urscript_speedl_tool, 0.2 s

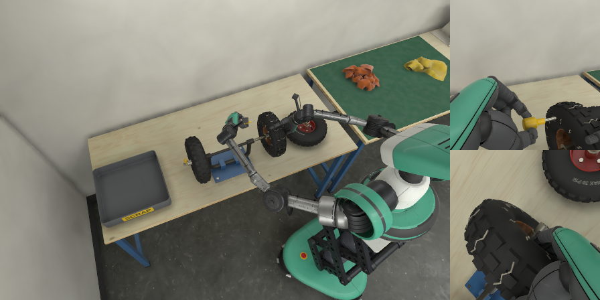R 230 1218 926, -87 48 -13, 36 80 49, 73, tips 15 5 124, 20 97 125, 4 90 126, -12 98 122, -28 98 105. L 74 1103 877, 60 73 32, 34 14 -93, 5, tips 15 -32 124, 16 -59 126, 6 -45 63, -10 -43 55, -22 -42 50. Base. Camera 1462, -2 84 55, 100 2 0

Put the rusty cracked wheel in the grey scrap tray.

speedl(in_tool([-0.008, 0.047, -0.155, 0.07, 0.07, -0.25]), a=5) # right
rq_move(100) # right
set_thumb([-0.001, 0.003, -0.005]) # right
set_index([0.000, 0.000, 0.000]) # right
set_middle([0.000, 0.000, 0.000]) # right
set_ring([0.000, 0.000, 0.000]) # right
set_little([0.000, -0.032, 0.019]) # right
speedl(in_tool([0.000, 0.000, 0.000, 0.00, 0.00, 0.00]), a=5) # left
rq_move(255) # left
set_thumb([0.000, 0.000, 0.000]) # left
set_index([0.000, 0.000, 0.000]) # left
set_middle([0.000, 0.000, 0.000]) # left
set_ring([0.000, 0.000, 0.000]) # left
set_little([0.000, 0.000, 0.000]) # left
set_base([0.000, 0.000, 0.00])
